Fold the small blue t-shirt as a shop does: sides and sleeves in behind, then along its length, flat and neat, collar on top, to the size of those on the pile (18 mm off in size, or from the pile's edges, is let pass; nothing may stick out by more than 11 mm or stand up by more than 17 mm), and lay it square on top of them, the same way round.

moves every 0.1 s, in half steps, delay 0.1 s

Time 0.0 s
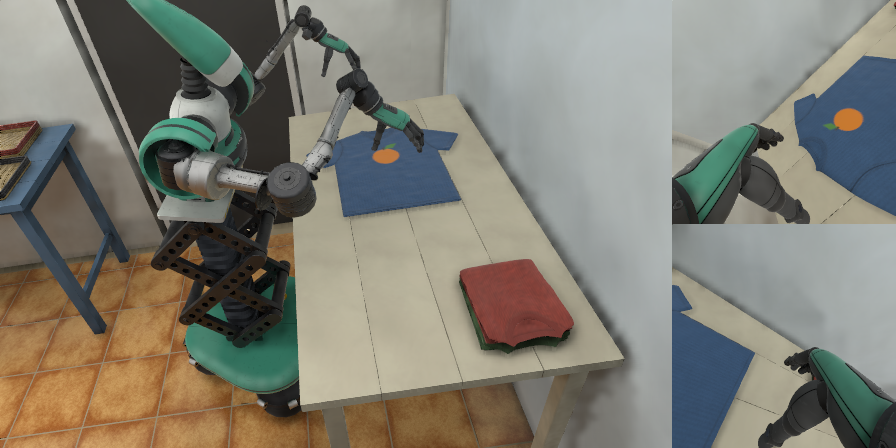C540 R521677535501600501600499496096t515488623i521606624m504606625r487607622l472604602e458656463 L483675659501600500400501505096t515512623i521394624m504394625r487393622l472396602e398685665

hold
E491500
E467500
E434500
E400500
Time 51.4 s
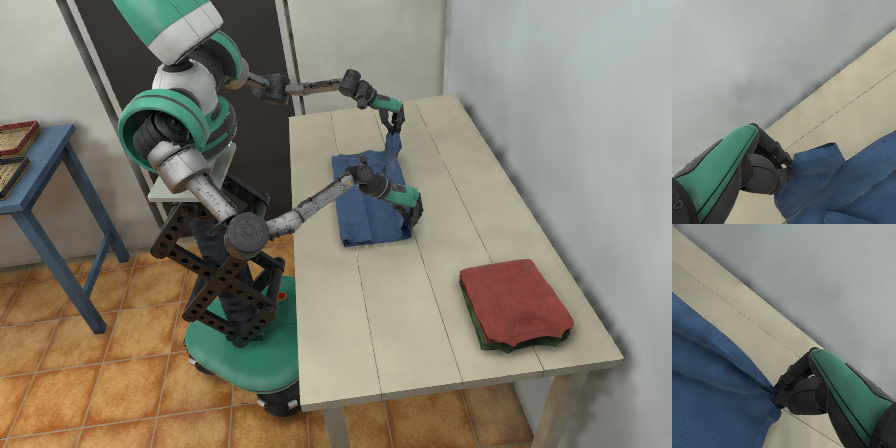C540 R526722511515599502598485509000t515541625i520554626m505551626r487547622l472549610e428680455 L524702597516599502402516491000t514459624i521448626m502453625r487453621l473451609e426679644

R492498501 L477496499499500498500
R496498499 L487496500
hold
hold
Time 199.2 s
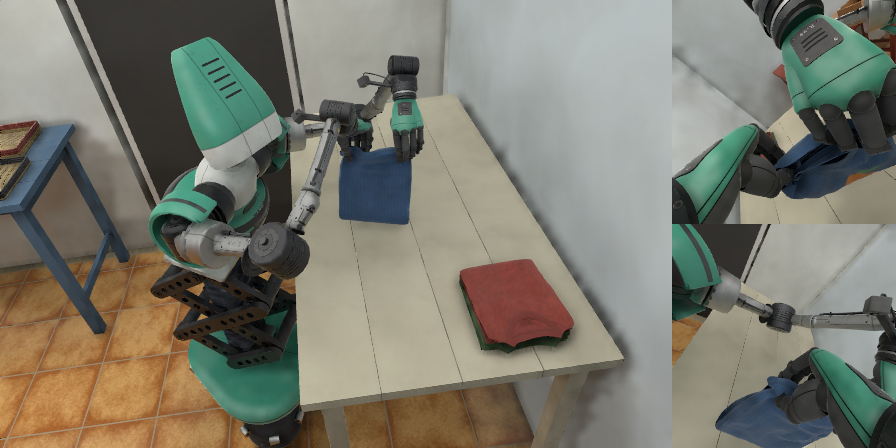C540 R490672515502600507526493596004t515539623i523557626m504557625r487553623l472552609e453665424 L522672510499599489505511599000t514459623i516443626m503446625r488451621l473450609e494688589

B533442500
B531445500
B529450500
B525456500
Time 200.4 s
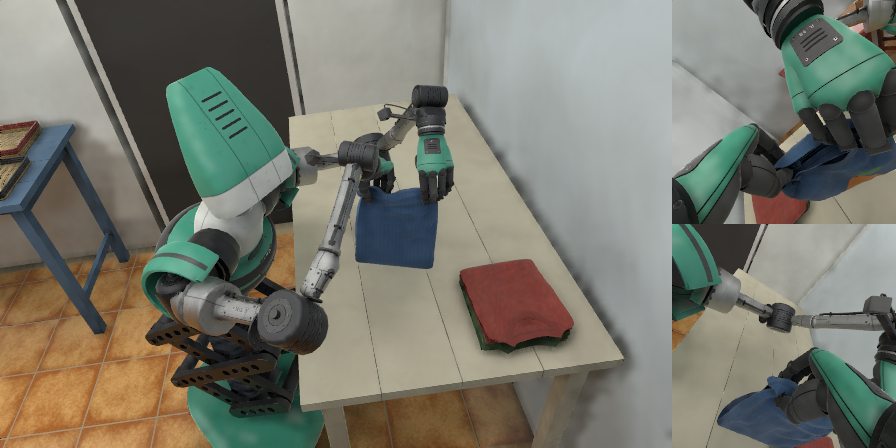C540 R499672473502600507525493596004t515539623i523557626m504557625r487553623l472552609e463665379 L531672469499599489505511599000t514459623i516443626m503446625r488451621l473450609e504688543

B503496500
B503495500
B503494500
B503494500
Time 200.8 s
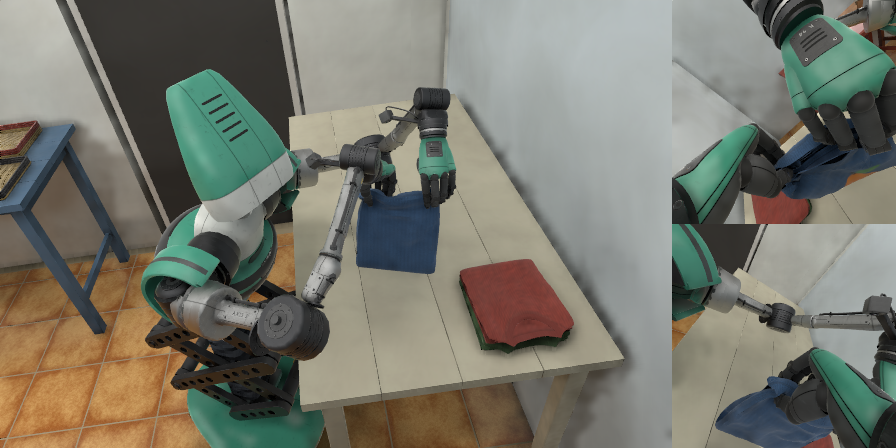C540 R500672470502600507525493596004t515539623i523557626m504557625r487553623l472552609e463665376 L532672465499599489505511599000t514459623i516443626m503446625r488451621l473450609e504688540

B504493500
B504493500
B505492500
B505492500
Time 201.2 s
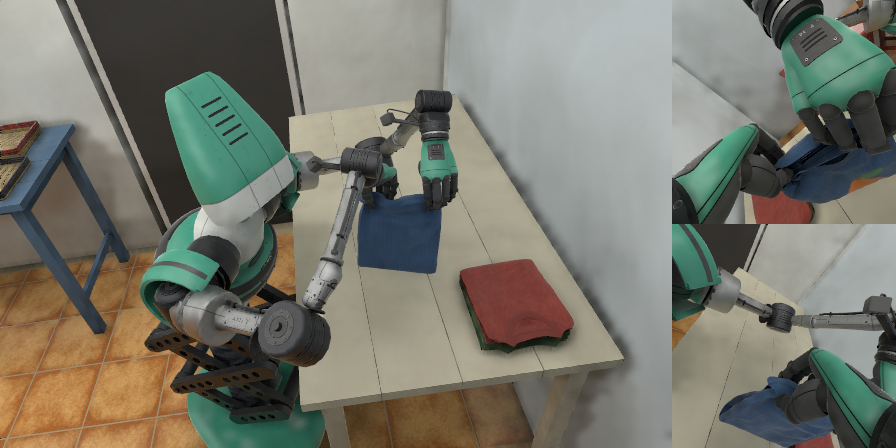C540 R501672467502600507525493596004t515539623i523557626m504557625r487553623l472552609e464665373 L532672462499599489505511599000t514459623i516443626m503446625r488451621l473450609e505688538

B505491500
B505491500
B505490500
B505490500
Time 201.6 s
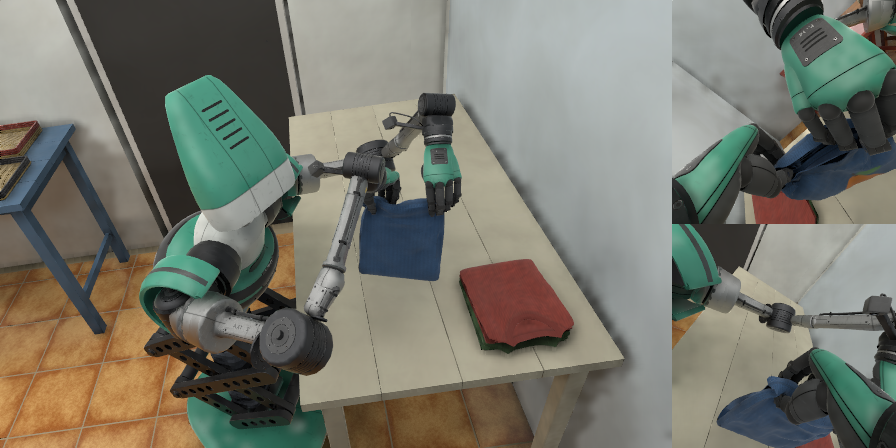C540 R502672462502600507525493596004t515539623i523557626m504557625r487553623l472552609e465665368 L533672458499599489505511599000t514459623i516443626m503446625r488451621l473450609e506688532

B505490500
B506491500
B506491500
B506490500
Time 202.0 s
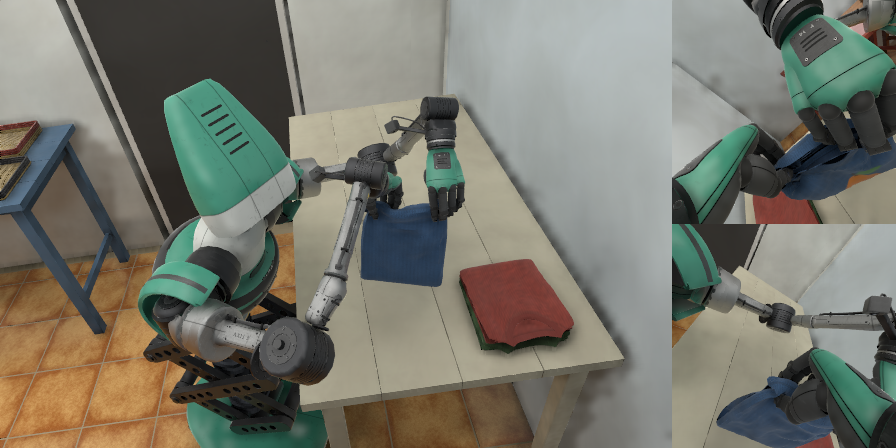C540 R502672458502600507525493596004t515539623i523557626m504557625r487553623l472552609e466665365 L534672454499599489505511599000t514459623i516443626m503446625r488451621l473450609e507688529

B505490500
B505491500
B505491500
B505491500
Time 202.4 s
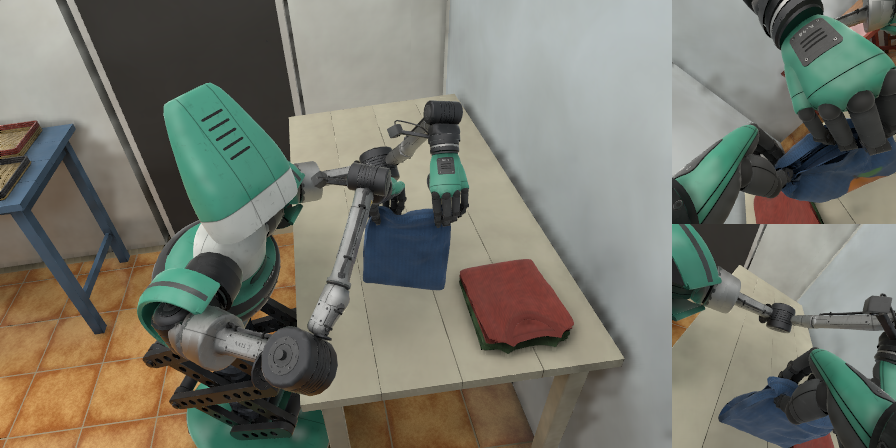C540 R503672454502600507525493596004t515539623i523557626m504557625r487553623l472552609e467665360 L535672449499599489505511599000t514459623i516443626m503446625r488451621l473450609e508688525

B504492500
B504493500
B504493500
B504494500
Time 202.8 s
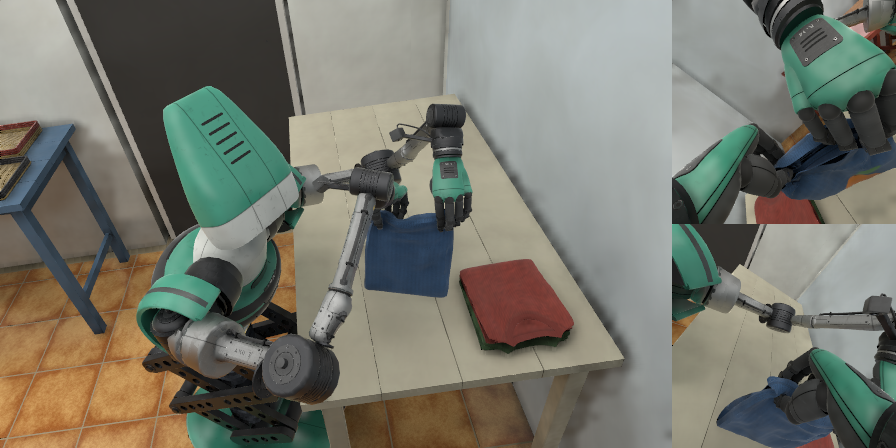C540 R504672450502600507525493596004t515539623i523557626m504557625r487553623l472552609e468665357 L536672445499599489505511599000t514459623i516443626m503446625r488451621l473450609e508688521

B503495500
B503495500
B502496500
B502497500
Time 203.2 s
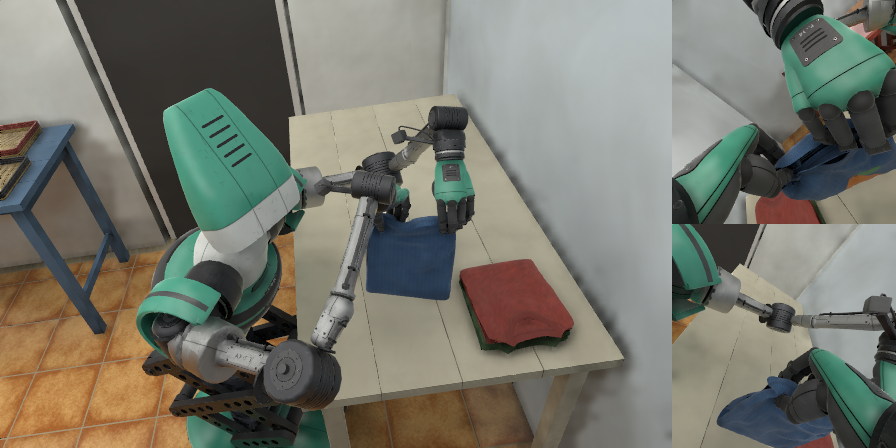C540 R505672448502600507525493596004t515539623i523557626m504557625r487553623l472552609e468665354 L537672443499599489505511599000t514459623i516443626m503446625r488451621l473450609e509688518

B501498500
B501498500
hold
hold
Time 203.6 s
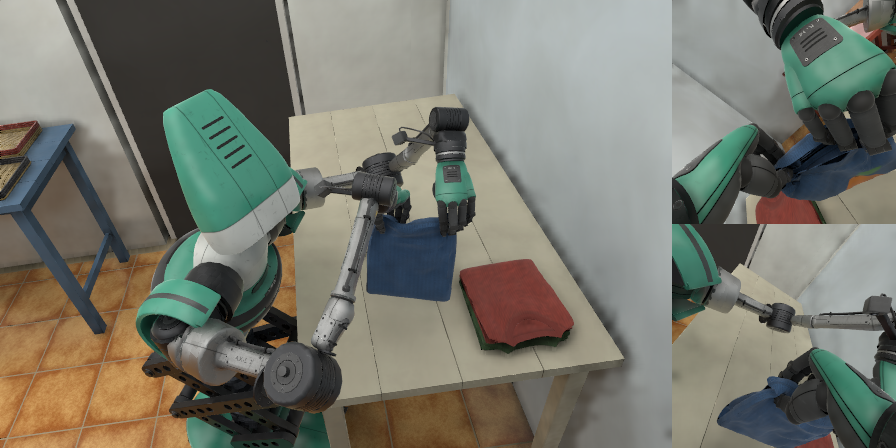C540 R505672447502600507525493596004t515539623i523557626m504557625r487553623l472552609e469665353 L537672442499599489505511599000t514459623i516443626m503446625r488451621l473450609e509688517

hold
hold
hold
hold
hold
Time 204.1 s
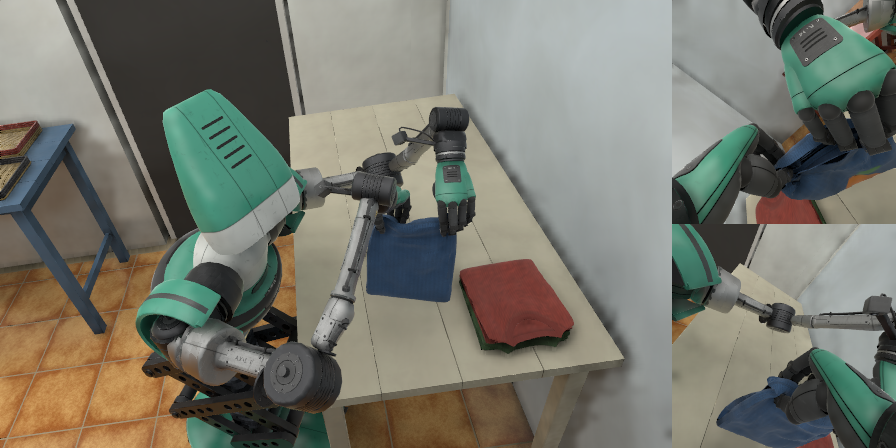C540 R505672447502600507525493596004t515539623i523557626m504557625r487553623l472552609e469665353 L537672442499599489505511599000t514459623i516443626m503446625r488451621l473450609e509688517

hold
hold
hold
hold
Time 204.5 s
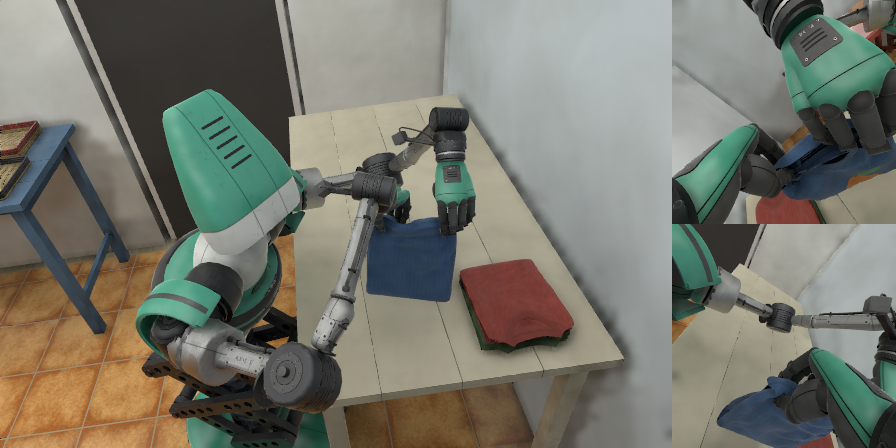C540 R505672447502600507525493596004t515539623i523557626m504557625r487553623l472552609e469665353 L537672442499599489505511599000t514459623i516443626m503446625r488451621l473450609e509688517

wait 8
R501498502 L502498503
R506498506502500499500 L506498506500498500500
R511498510 L513498513
R516498514503500498500 L517498520499496498500
R523496519505498497500 L524496528499494498500
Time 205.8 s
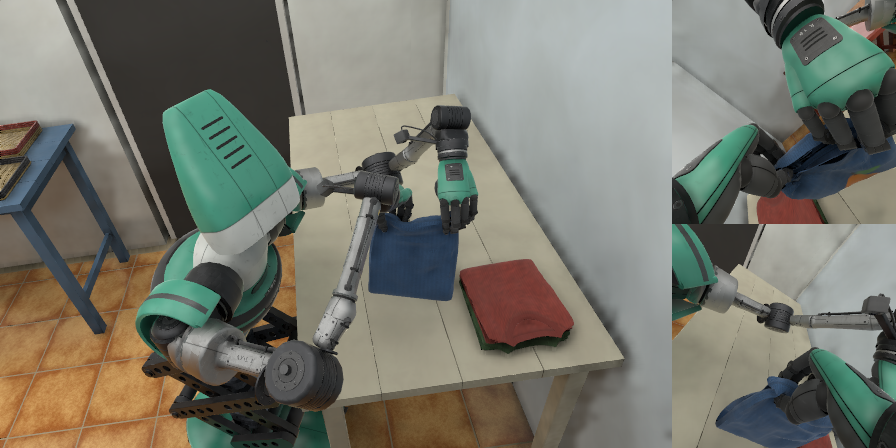C540 R507672449503600508525491596004t515539623i523557626m504557625r487553623l472552609e470665354 L539672444500599489504511599000t514459623i516443626m503446625r488451621l473450609e509688518

R528496523507498496500 L530496531499494498500
R533496524506500494500 L535496535499492498500
R537496526507500493500 L539498537499492498500
R541496529509498495500 L542498538499490498500
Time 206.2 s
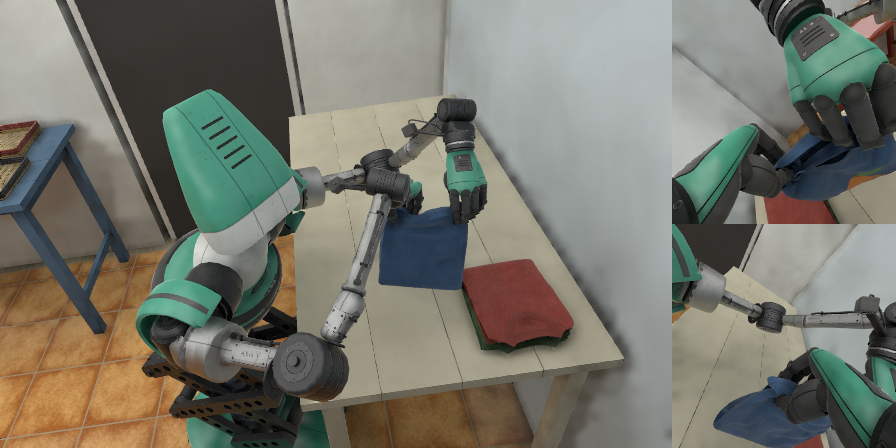C540 R514671453505599512524487596004t515539623i523557626m504557625r487553623l472552609e472666358 L545672450501599488499512599000t514459623i516443626m503446625r488451621l473450609e508687520

R543496528509498495500 L545498538498490497500
R546496526507500493500 L547498539500490496500
R545498524509500492500 L546498537501490497500
R545498524510500494500 L547500535499490498500
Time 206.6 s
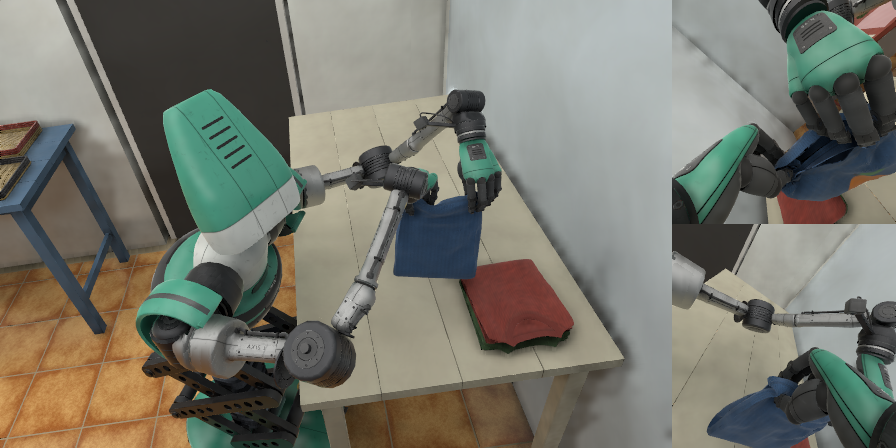C540 R523671459509598518523481595003t516539623i523557626m504557625r487553623l472552609e475667364 L555671458504599487492513599000t514459623i516443626m503446625r488451621l473450609e508686522

R547498523510500494500e509502527 L548502532498492497500
R549500522507500493500 L548500532500492496500
R547500520507500493500 L548500529500490496500
R548500517507502493500 L548504529500490496500
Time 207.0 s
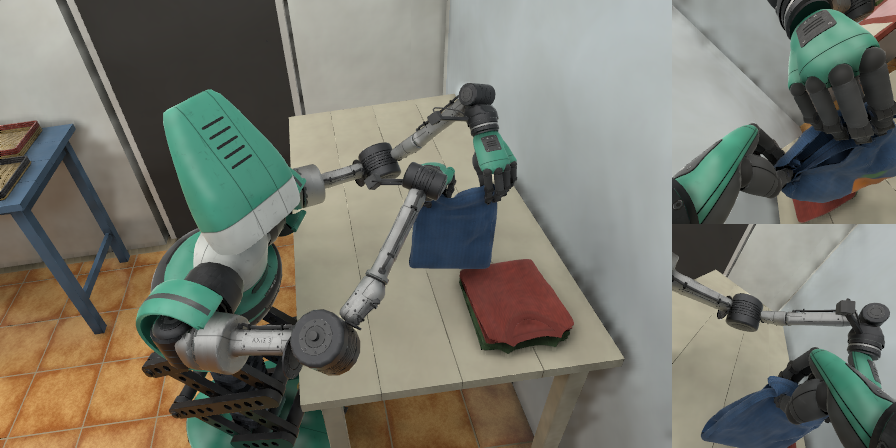C540 R533671464513596524521474594003t516539623i523557626m504557625r487553623l472552609e477668370 L565672465506599487487514598000t514459623i516443626m503446625r488451621l473450609e508684522

R548502517510504494500 L550506528500492496500
R551506518510504494500e504500526 L550508528500492496500
R551508518509504492500r501497499e503490524 L551508525498492497500
R549506515507504493500e501488525 L548510525498492497500
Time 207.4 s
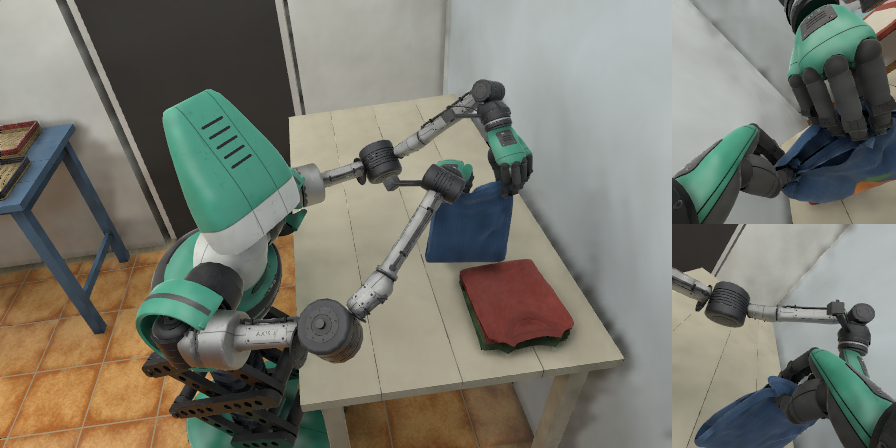C540 R544672468517594530522466592003t516539623i523558626m504557625r487553623l472552609e478669377 L576673471509599486481515597000t514459623i516443626m503446625r488451621l473450609e508681521

R546508514507504493500e502492527 L546512521500492496500
R544506511509504495500e502492527 L542510519500492496500
R538506509507504496500e499492526 L538508517500494496500
R533506508504502495500e501496528 L533508512501496497500
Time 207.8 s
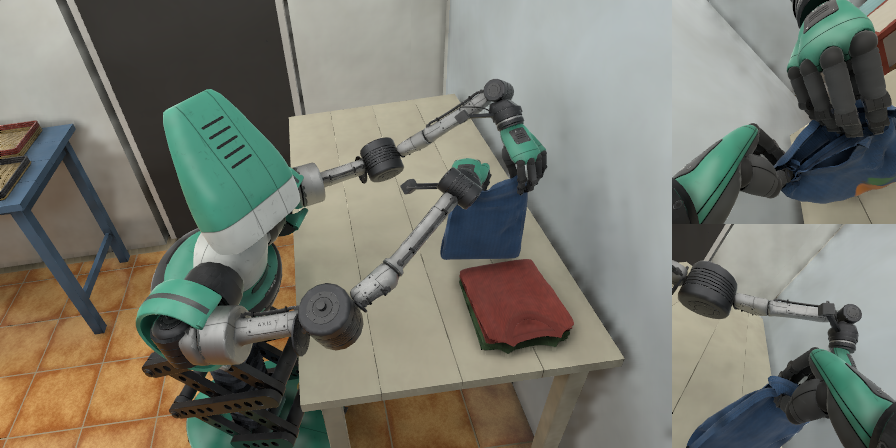C540 R554674471521591535523461589003t515539623i523558626m504557625r487553623l472552609e479667383 L586676476512598486476517596000t514459623i516443626m503446625r488451621l473450609e509678518

R526502508504502495500e500496523 L527506509501496497500
R518504503e500498516 L518506506
R510500501e499496510 L509500504499498498500
R504500500502500499500e499498503 L504500502
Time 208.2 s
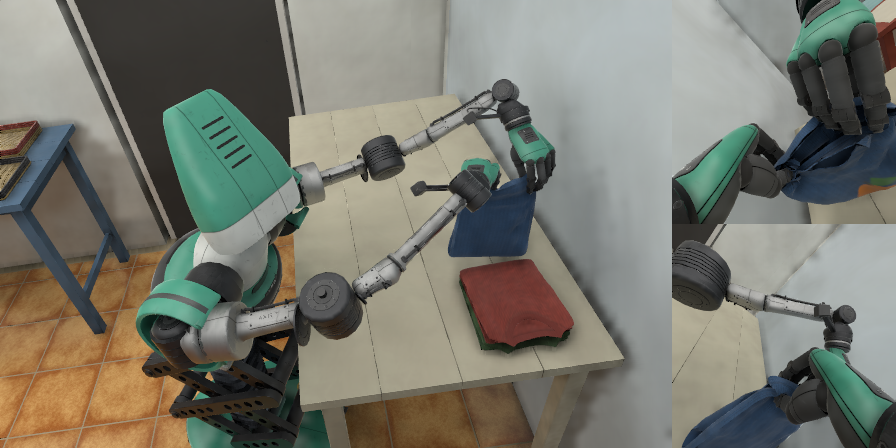C540 R559675472523590537523458588003t515539623i523558626m504557625r487553623l472552609e479666388 L591677477513598486474517595000t514459623i516443626m503446625r488451621l473450609e510674515

hold
hold
hold
hold
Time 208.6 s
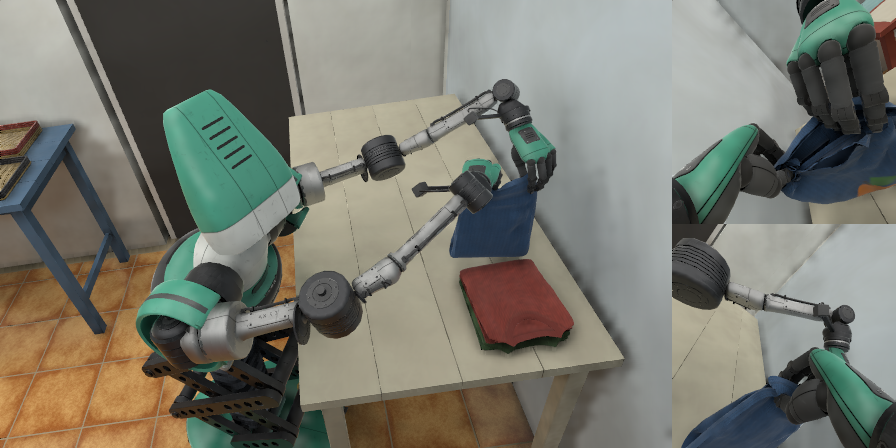C540 R560675472523590537522458588003t515539623i523558626m504557625r487553623l472552609e479666389 L591677478513598486474517595000t514459623i516443626m503446625r488451621l473450609e510674514

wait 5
L500500500
R500500500 L500502500
R502504499 L502504499
R503510498e498498497 L504506500500498500500
R505512497e498494497 L506510499
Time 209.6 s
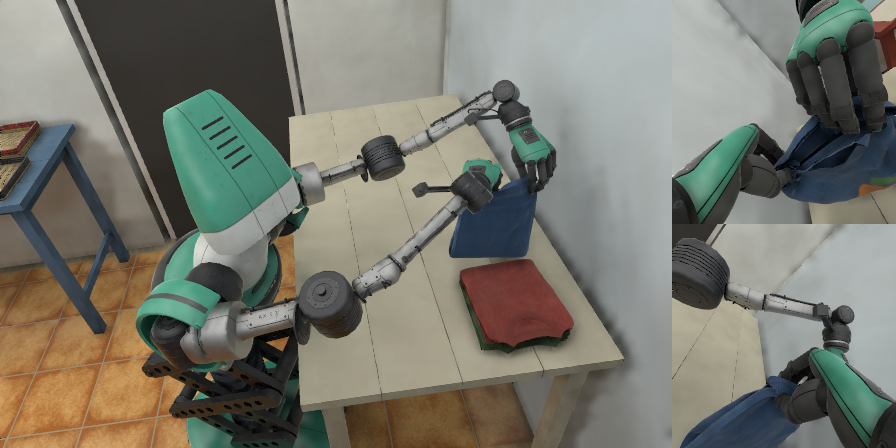C540 R560675472523590537523458588003t515539623i523558626m504557625r487553623l472552609e479666389 L592678478513598486474517595000t514459623i516443626m503446625r488451621l473450609e510674514

R506512494e498496497 L506512499
R508516490e501502497 L507514496
R507516489 L507512493500498500500
R506518487 L505516490
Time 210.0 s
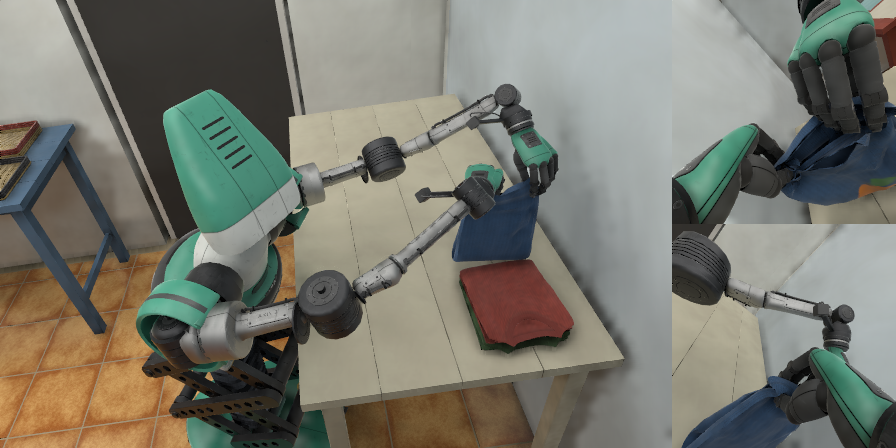C540 R561679471523590537522458588003t515539623i523558626m504557625r487553623l472552609e479666388 L593681477513598486473517595000t514459623i516443626m503446625r488451621l473450609e510675513

R505518485 L504516488
R502518485 L505516485
R501516483497500499500 L503514482
R501514478 L502512476
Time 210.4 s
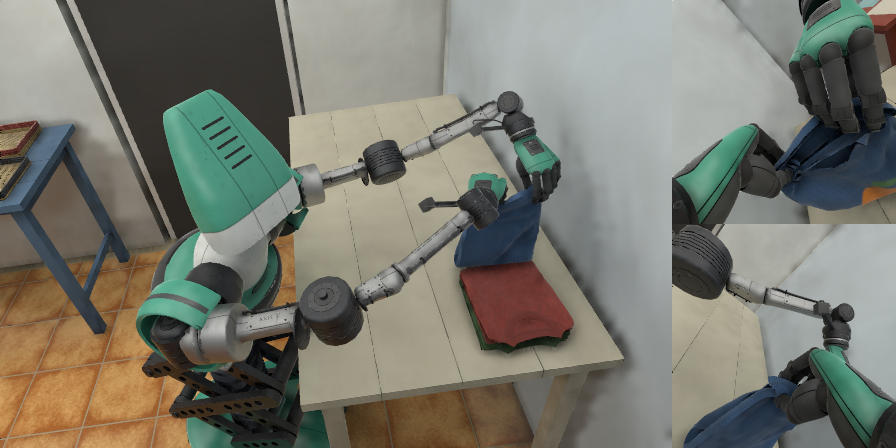C540 R562682468524590537522458588003t515539623i523558626m504557625r487554623l472553609e479668386 L594684475513598486472517595000t514459623i516443626m503446625r488451621l473450609e511677513

R501512474498498501500 L501512471
R501514467498498501500 L501514467
R503514463496498500500 L503514463
R502514461 L503512458
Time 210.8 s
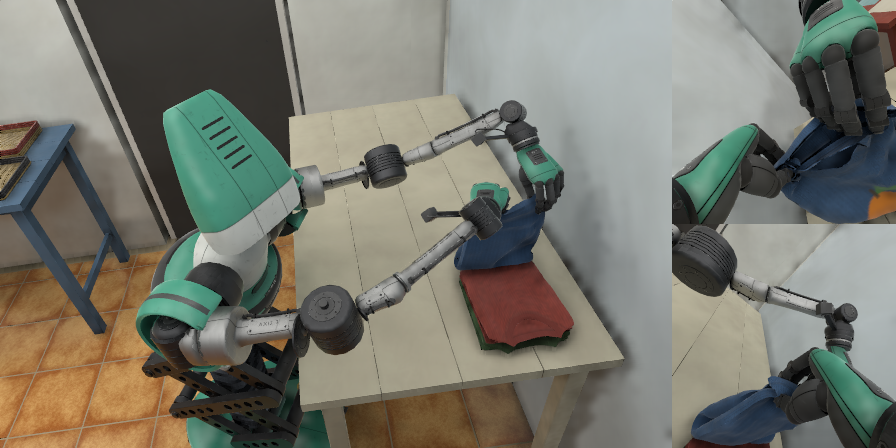C540 R563686462523591536522459589003t515539623i523558626m504557625r487554623l472553609e479670381 L595687468513598486472517595000t514459623i516443626m503446625r488451621l473450609e512680510

R501512460497498502500 L503512458
R503514458 L501514460
R504514460498498501500 L501514460
R501518464496498500500 L502516461499498498500
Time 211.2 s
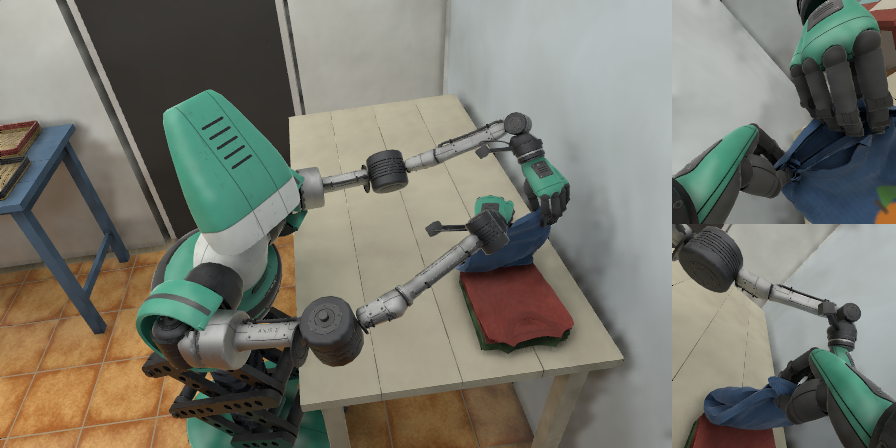C540 R564688455522591534521461590003t515539623i523558626m504557625r487553623l472552609e479671378 L595690460513598486472517595000t514459623i516443626m503446625r488451621l473450609e512681507

R501518464496496500500 L503516463
R500520465497496502500 L501520464
R503520466497498502500 L501520464
R501522464497498502500 L500522462500498500500
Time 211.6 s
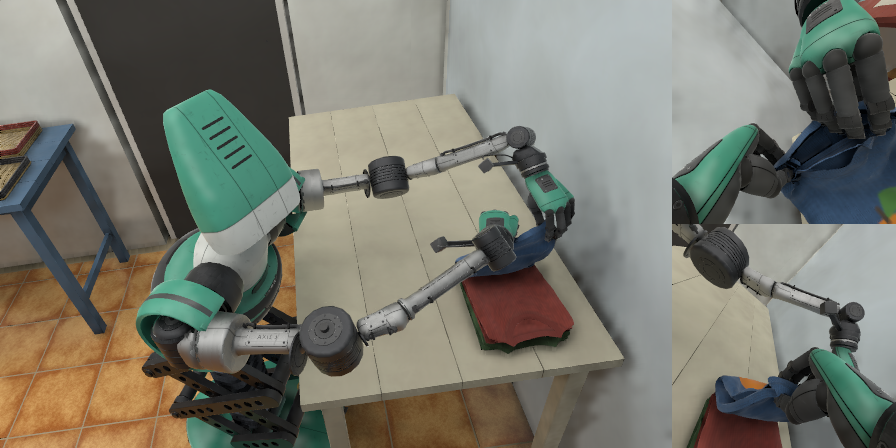C540 R564692447521592532519464591003t516539623i523558626m504557625r487553623l472552609e479673374 L596694452514598486472518594000t514459623i516443626m503446625r488451621l473450609e513683504

R501524464497498502500 L500522462
R501526467497498502500 L501524464e500506488
R500524469497498502500 L503524466
R500526469497496502500 L500524469
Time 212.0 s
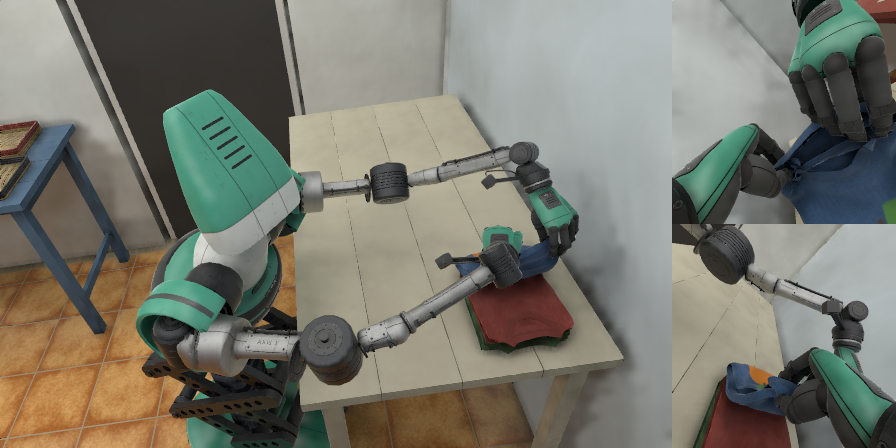C540 R565698440519593531518466592003t516539623i523558626m504557625r487553623l472552609e478676372 L596699444513598486471517594000t514459623i516443626m503446625r488451621l473450609e513685501

R500528469497496502500 L498528471
R501528471494496501500e498502497 L501528471
R501528471494498501500 L501528471
R501528474495498503500 L499528472
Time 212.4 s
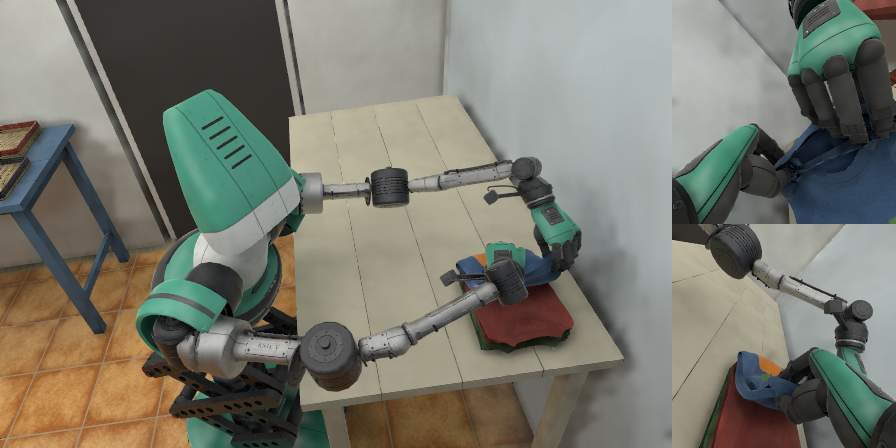C540 R565704433517594528516469594003t516539623i523558626m504557625r487553623l472552609e478678370 L597704438513598486471517594000t514459623i516443626m503446625r488451621l473450609e513687498

R499532475495496503500 L501528474
R501530478494496501500 L500528477
R501528478494498501500 L500528481
R499526482494498501500 L499528482
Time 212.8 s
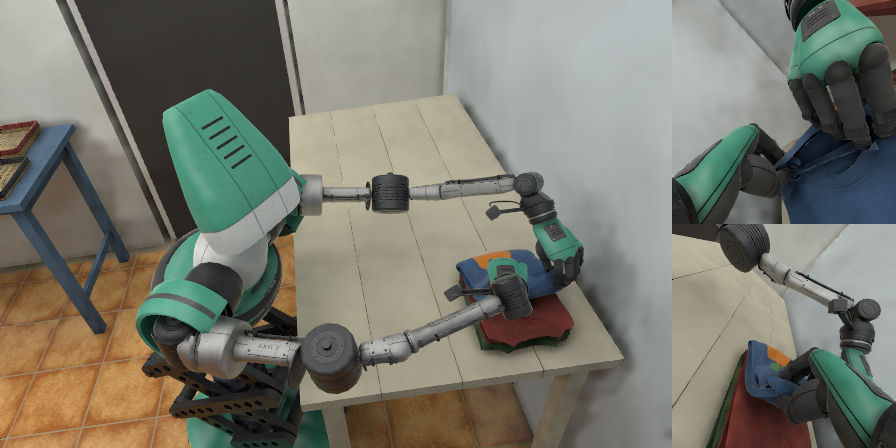C540 R565710428515596525515473595003t516539623i523558626m504557625r487553623l472552609e478679370 L597710433513598486471517594000t514459623i516443626m503446625r488451621l473450609e513689494

R500524484 L500524484
R499522487496498500500 L501520486
R500520488 L500520488
R500516493 L499516491
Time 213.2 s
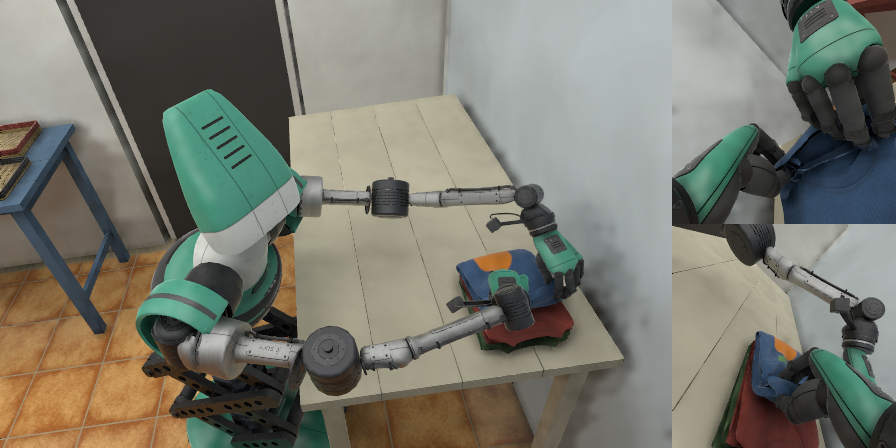C540 R565716424514597522514476596003t516539623i523558626m504557625r487553623l472552609e478681370 L597716429513598486471517594000t514459623i516443626m503446625r488451621l473450609e512691492

R500512496498498501500 L500512493
R498508497 L500508496
R499506498
L500502500
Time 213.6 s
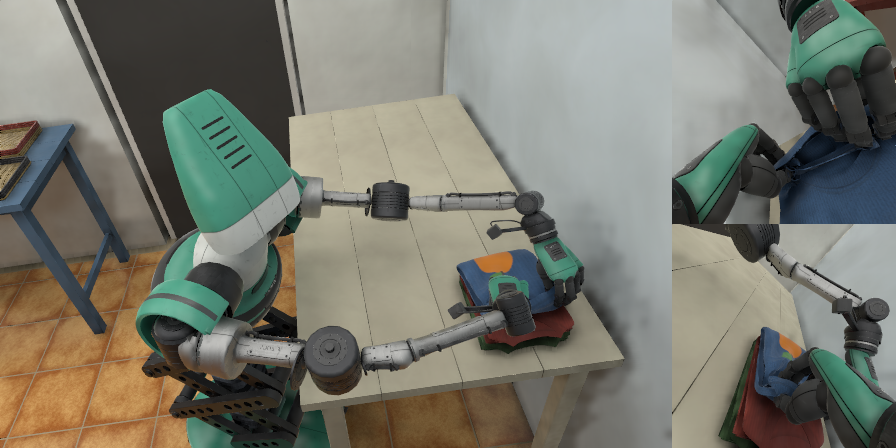C540 R565719423513597521512477597003t516539623i523558626m504557625r487553623l472552609e478682371 L597719428513598486471518594000t514459623i516443626m503446625r488451621l473450609e512692491

hold
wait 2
R499498498 L499498498
L500500496
R499500498 L500500493499498498500
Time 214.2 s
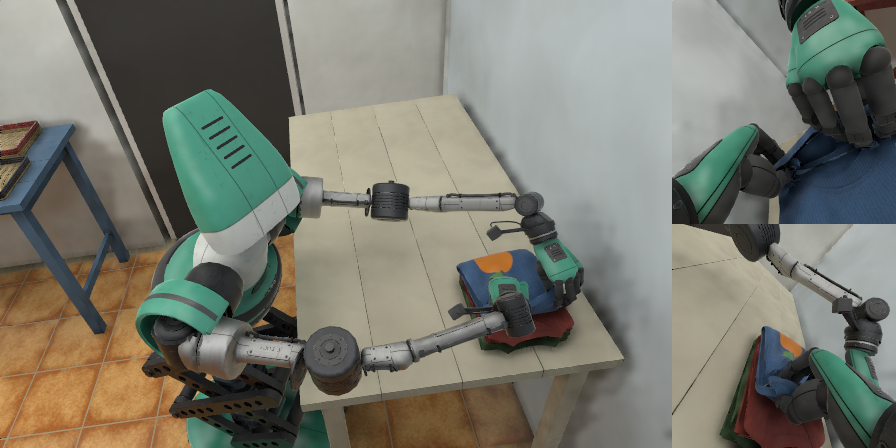C540 R565719423513597521513477597003t516539623i523558626m504557625r487553623l472552609e478683371 L597719427513598486471517594000t514459623i516443626m503446625r488451621l473450609e512693491

R498500497 L499500491497498499500m502509496
L499500491497500499500
R499500498 L499500491
R499502498 L499500491497500499500
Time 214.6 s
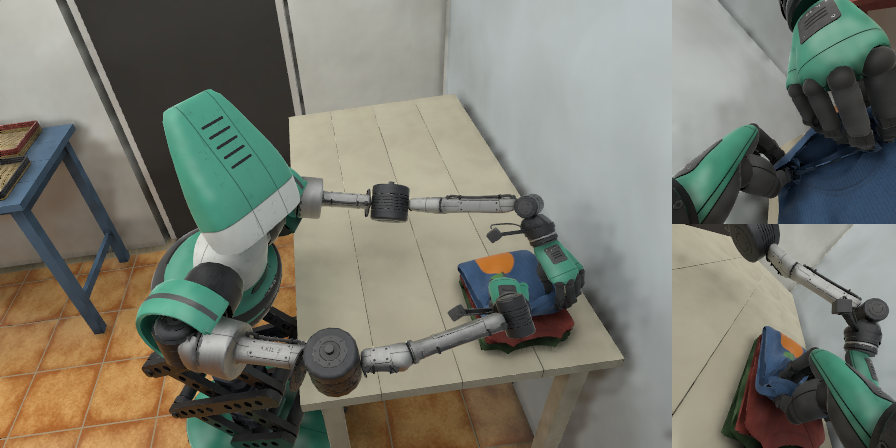C540 R565719422513597521513477597003t516539623i523558626m504557625r487553623l472552609e478683371 L597720425514598485470519594000t514459623i516443626m504445625r488451621l473450609e512693490

L499500491
R499500498 L499500491497500499500
R499500498
L500500496
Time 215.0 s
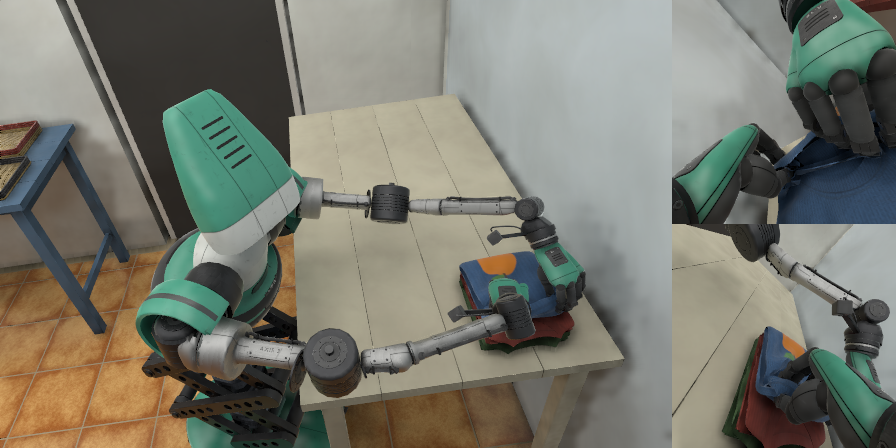C540 R565720422513597521513477597003t516539623i523558626m504557625r488553623l472552609e478683370 L597720424514598483470520593000t514459623i516443626m504445625r488451621l473450609e512693490

R499500498 L499500498
hold
hold
R500498500
